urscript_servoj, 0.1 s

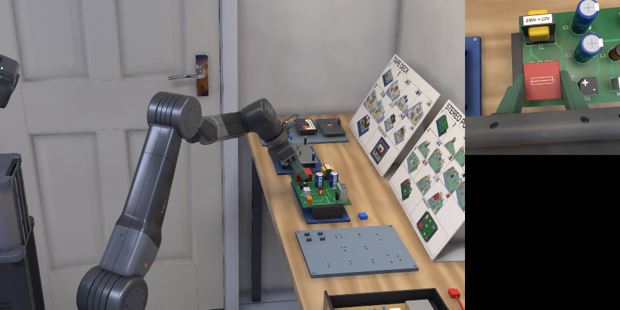R joints -56 47 58 -33 58 -110, 581 502 863, 56 1 -83, 0 -100 0, 43. Torso joints 249. Base. Camera 201 -1219 1728, 9 90 -42, 99 -11 -1
servoj([-0.9787, 0.8190, 1.0108, -0.5733, 1.0135, -1.9267])
rq_move(155)
set_torso([0.249])
set_base([0.000, 0.000, 0.0000])

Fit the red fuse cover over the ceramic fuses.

servoj([-0.9791, 0.8130, 1.0172, -0.5790, 1.0083, -1.9210])
rq_move(129)
set_base([0.000, 0.000, -0.0001])
